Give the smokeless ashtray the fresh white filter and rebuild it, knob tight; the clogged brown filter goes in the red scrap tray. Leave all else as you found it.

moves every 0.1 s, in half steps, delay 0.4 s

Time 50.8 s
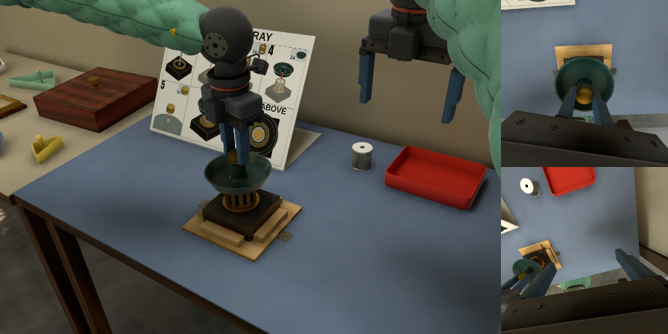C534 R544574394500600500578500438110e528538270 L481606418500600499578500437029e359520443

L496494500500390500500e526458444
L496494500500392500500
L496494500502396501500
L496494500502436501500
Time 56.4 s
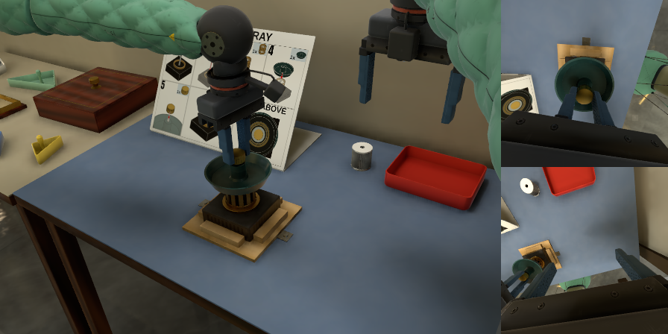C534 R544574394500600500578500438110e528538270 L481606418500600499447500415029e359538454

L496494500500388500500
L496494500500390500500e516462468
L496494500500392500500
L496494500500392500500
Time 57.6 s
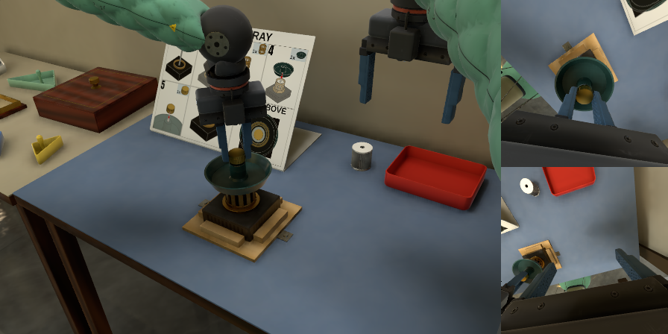C534 R544574394500600500578500438110e528538270 L481605418500600500593500537029e361507430

L497494501500498500500
hold
L496494500500500500510
L496494500500500500509
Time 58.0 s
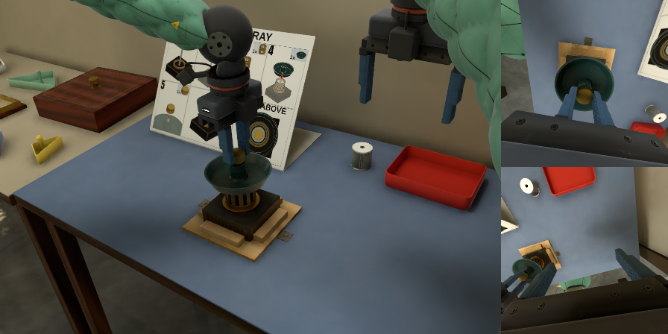C534 R544574394500600500578500438110e528538270 L481605418500600500565500576029e363500422

L496496500500508500500
L496496500500546500500
L498498499500588500500
L497500501500606500500
L497498501500610500500e507562557
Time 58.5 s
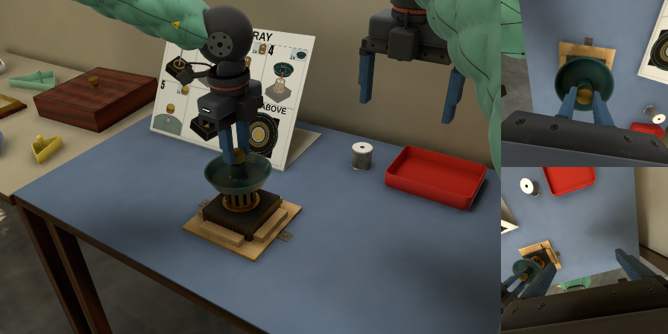C534 R544574394500600500578500438110e528538270 L481605418500600500565500576039e362500422

L498498499500610500500
L497496496500610500500
L496498498500610500500
L497498501500608500500e511560541
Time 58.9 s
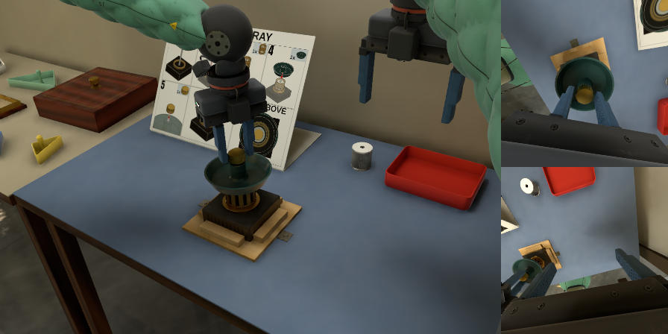C534 R544574395500600500578500438110e528538270 L480605419500600500598500521038e360510434

L497498501500610500500
L496496498500610500500
L496498498500608500500e511556530
L498498499500608500500
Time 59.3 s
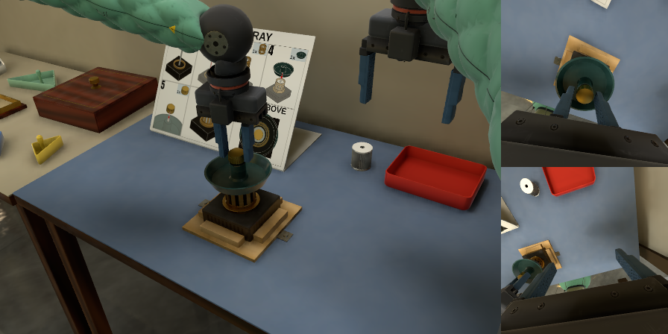C534 R544574394500600500578500438110e528538270 L481605418500600500581500442038e359522444

L498498499500610500500e514554525
L497498501498608499500
L496498500500606500500
L496498500500610500500e515548519
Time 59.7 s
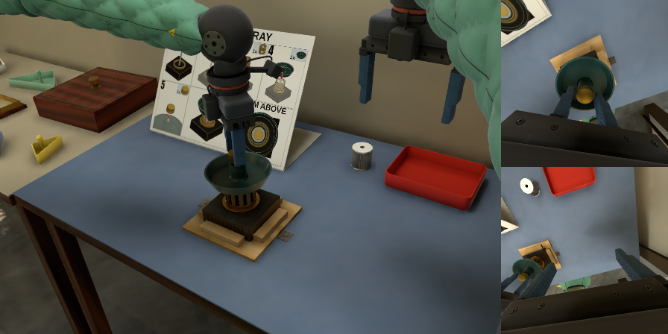C534 R544574394500600500578500438110e528539270 L480605418499600500511500401038e359532451

L498496499500608500500
L498496499500608500500
L498500499500610500500e515548514
L498498499500610500500
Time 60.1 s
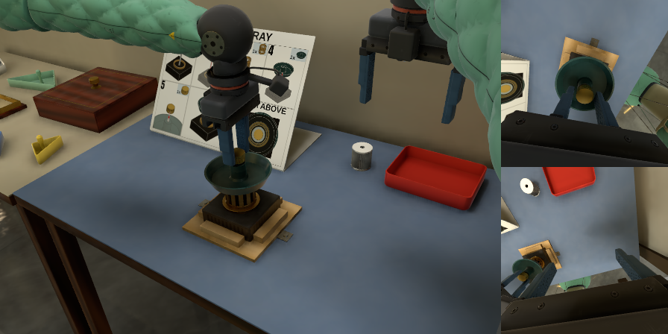C534 R544574394500600500578500438110e528539270 L480605418500600500433500425038e359541456

L496496498500610500500e515542510
L496498498500608500500
L498496499500610500500e516540508
L498498499500600500500
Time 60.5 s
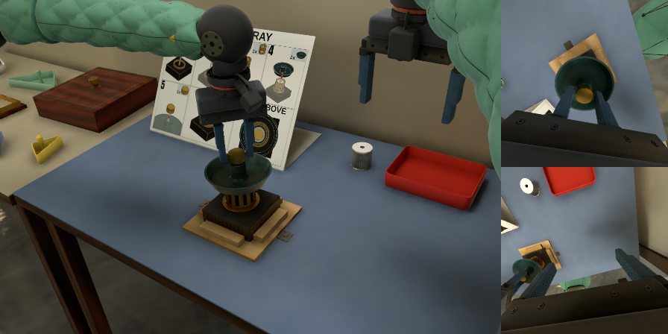C534 R544574394500600500578500438110e528538270 L481605418500600500400500499038e360549459

L496498500500564500500
L496498500500522500500
hold
L498496499500500500462
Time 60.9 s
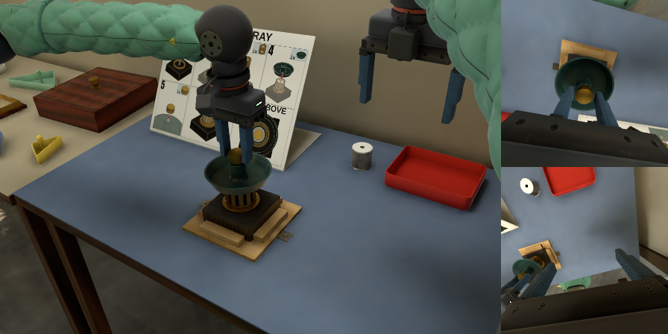C534 R544574394500600500578500438110e528538270 L481605418500600500431500573038e362556461

hold
hold
hold
L496498500500492500500
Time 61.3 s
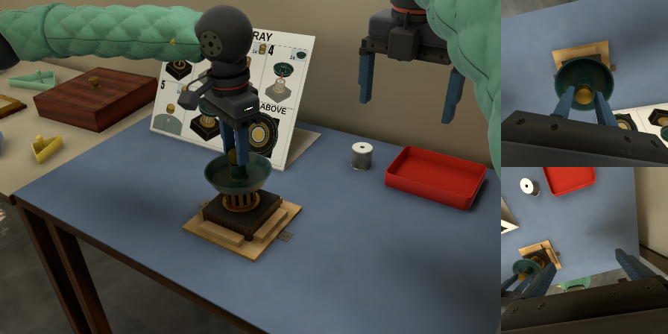C534 R544574394500600500578500438110e528538270 L481605418500600500446500584038e362557462

L496496500500452500500e507492495
L496496500500412500500
L496496500500394500500e505478489
L496496500500390500500
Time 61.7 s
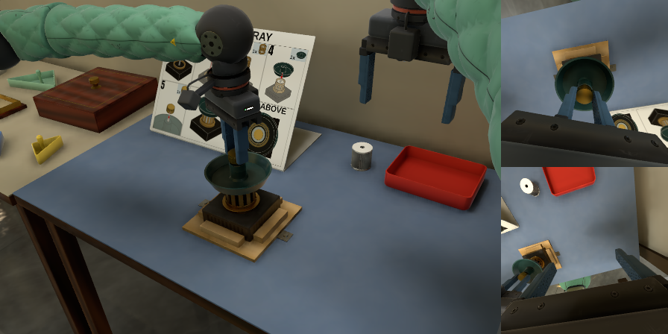C534 R544574394500600500578500438110e528538270 L481605418500600500446500584029e362557462

L496496500500390500500e506476488
L496496500500390500500
L497496501500392500500e507474486
L497496501500390500500
